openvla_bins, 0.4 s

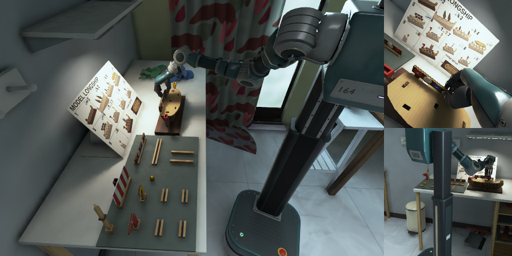R -145 -171 1045, 1 77 63, -100 1 0, 1, tips 17 42 123, 22 59 124, 5 57 122, -12 67 121, -28 69 109. Base. Camera 695, 1 -75 -67

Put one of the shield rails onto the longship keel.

128 123 129 128 127 127 0 128 128 128 128 128 128 128 128 128 128 128 128 128 128 128 128 128 128
